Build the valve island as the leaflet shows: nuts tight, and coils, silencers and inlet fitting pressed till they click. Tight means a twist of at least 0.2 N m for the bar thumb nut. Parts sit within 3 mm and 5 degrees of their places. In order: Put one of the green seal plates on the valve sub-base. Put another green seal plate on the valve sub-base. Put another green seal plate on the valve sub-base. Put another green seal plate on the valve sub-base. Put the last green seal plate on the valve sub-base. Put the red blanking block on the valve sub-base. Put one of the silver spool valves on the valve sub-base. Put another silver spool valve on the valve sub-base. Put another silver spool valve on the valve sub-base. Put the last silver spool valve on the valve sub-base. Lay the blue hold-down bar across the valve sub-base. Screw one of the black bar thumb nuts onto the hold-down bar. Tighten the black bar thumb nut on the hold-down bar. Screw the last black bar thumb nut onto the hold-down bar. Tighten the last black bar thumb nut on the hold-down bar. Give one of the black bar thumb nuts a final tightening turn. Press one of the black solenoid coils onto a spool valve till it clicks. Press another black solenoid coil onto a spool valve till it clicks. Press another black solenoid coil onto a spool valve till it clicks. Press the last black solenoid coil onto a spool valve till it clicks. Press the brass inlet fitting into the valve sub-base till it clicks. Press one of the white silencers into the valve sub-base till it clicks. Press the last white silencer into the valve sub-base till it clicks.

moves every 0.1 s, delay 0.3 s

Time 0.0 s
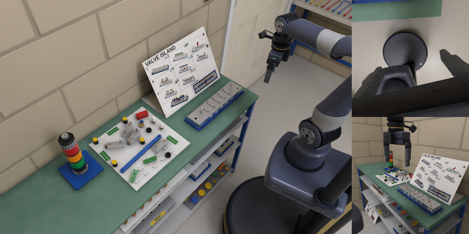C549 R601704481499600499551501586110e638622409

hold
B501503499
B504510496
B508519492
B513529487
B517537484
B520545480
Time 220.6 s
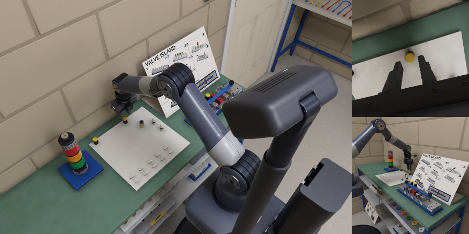C549 R442763473489599512571500570032e503658420

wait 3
R502499500
hold
hold
R501499500
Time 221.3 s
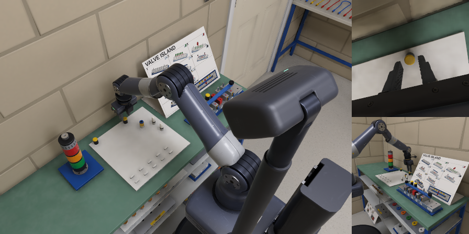C549 R442765473488599512571500570032e502659421

hold
R501501500
R499508500
R498516499
R499518499
R500514499
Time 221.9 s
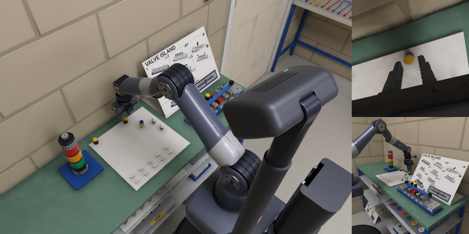C549 R442765473488599512571500570032e502660421

R501507500
hold
hold
hold
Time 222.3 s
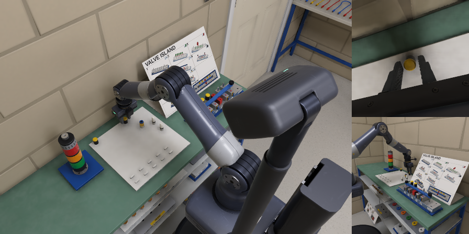C549 R441772473488599512571500570032e500663422

R501499499500500500468
hold
hold
hold
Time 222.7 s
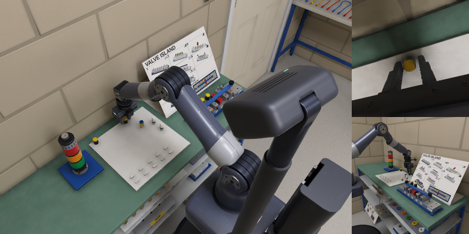C549 R441773473488599512571500570026e500663422

hold
hold
R501489500
R501477500
R504462500
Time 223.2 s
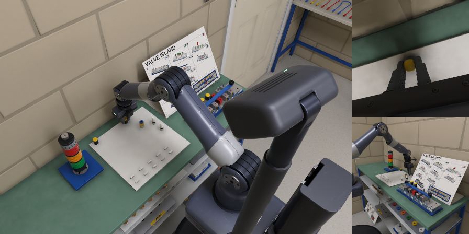C549 R441772473488599512571500570021e500663422

R510453500
R524453500
R540459499
R553474499500499500500
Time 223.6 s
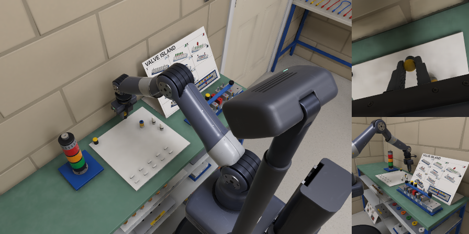C549 R443758473488599512571500570021e505655419

R561485501
R565494505
R566498510
R564499516
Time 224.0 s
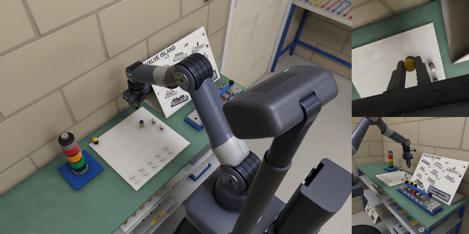C549 R460746473487598512571500571021e516644415

R564499520
R563500524
R561500526500499499500
R560499529
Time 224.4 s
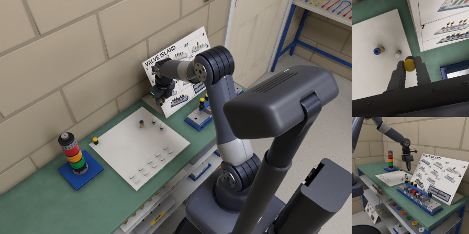C549 R488745479487598512571501571021e530637414

R560499530
R559500531
R557500531
R557501531
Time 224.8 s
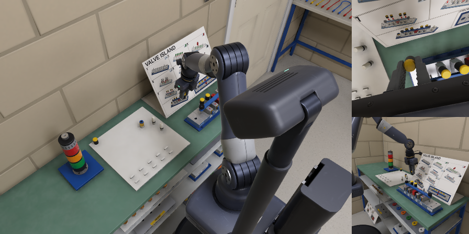C549 R514745490487598512570500572021e541636418

R554502529
R549504527
R543506524
R529509516
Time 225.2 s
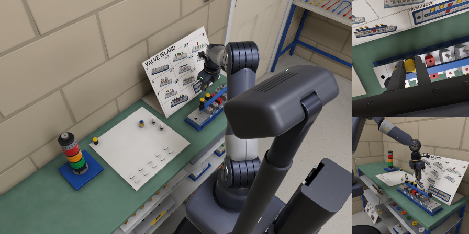C549 R539746504487598512570501572021e552640426

R516509508
R506506503
hold
hold
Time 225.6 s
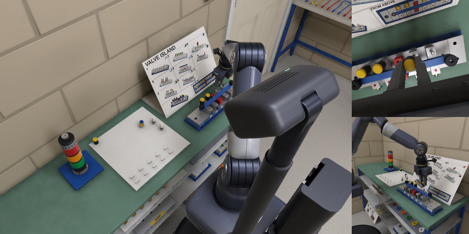C549 R555749513487598512570500572021e559645434

hold
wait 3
R499500498500499500500
hold
hold
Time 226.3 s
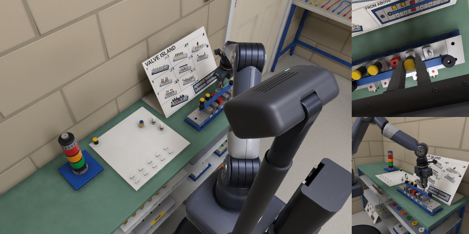C549 R555750513488598512570500572021e560646435

hold
R500499500
R500501501
R500503501
R500504500
R500504499
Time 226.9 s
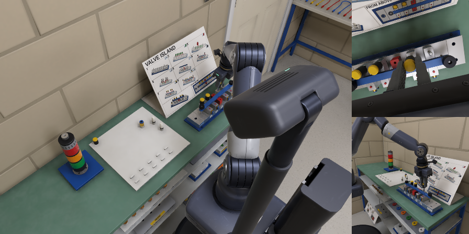C549 R555750513488598512569500572021e560646435

R500504499
R500504499
R500504499
R500504499
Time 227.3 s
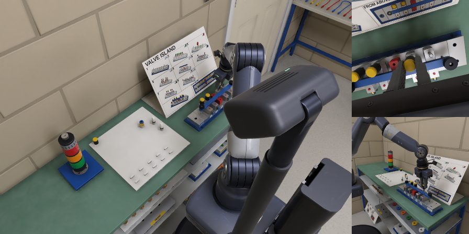C549 R555753513488598512569500572021e560648436

R500504500
R500504500
R500504499
R500504499
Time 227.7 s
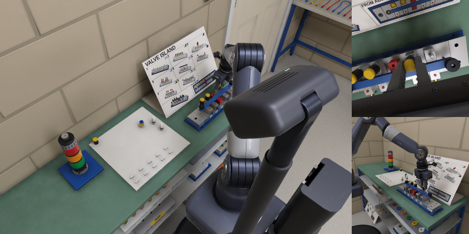C549 R555754513488598512569500572021e560648437

R500504499
R500503499
R500503499
R500504499
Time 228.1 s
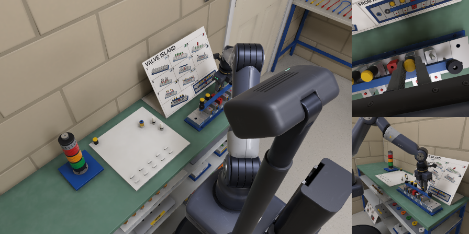C549 R555757514488598512569500572021e560649438

R500506499
R500507499
R500509499
R500511499
R500511499
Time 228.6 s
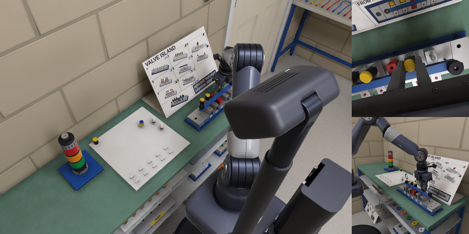C549 R555757514487598513569500572021e560649438

R500500500500500500500
hold
hold
hold
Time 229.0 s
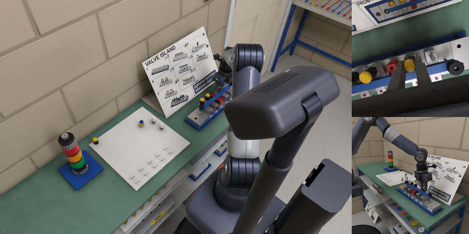C549 R555757514487598513569500572021e560650438

hold
hold
R500499499500500500500
R500498499
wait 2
R500498499500500500510
R500498499500500500506
hold
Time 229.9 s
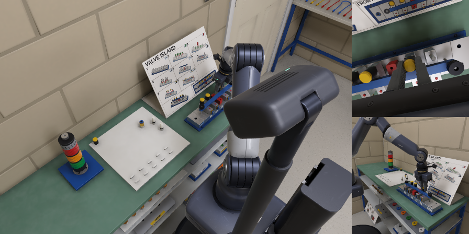C549 R555757514487598512569500572021e560649438

hold
hold
hold
R500490499
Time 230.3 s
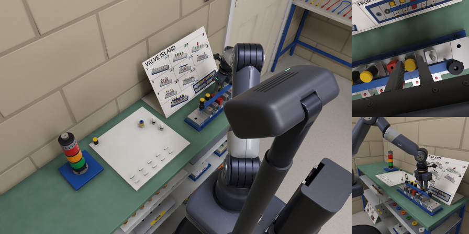C549 R555757514487598512569500572027e560649438

R499479498
R495467496
R487462492500501500505
R471472483
R456490474
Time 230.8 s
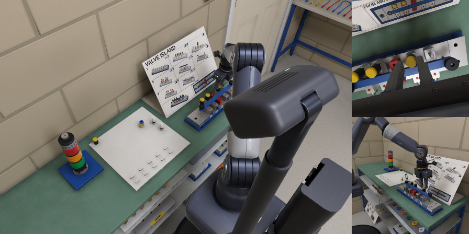C549 R554749513487598512569500572027e560646434

R447499470
R444501468
R444502467
R444502468
